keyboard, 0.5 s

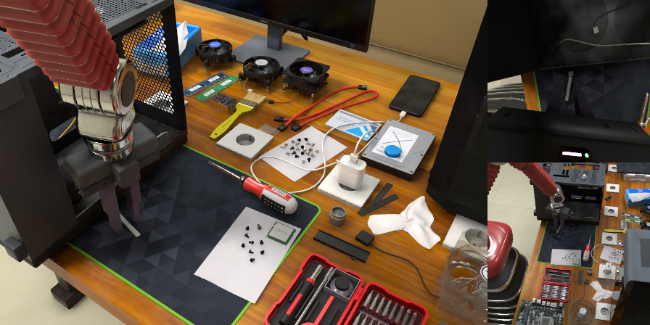R -202 584 538, -7 99 8, 73 0 68, 24. Camera 600, 0 65 76, 100 1 0

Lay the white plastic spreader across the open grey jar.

> x24
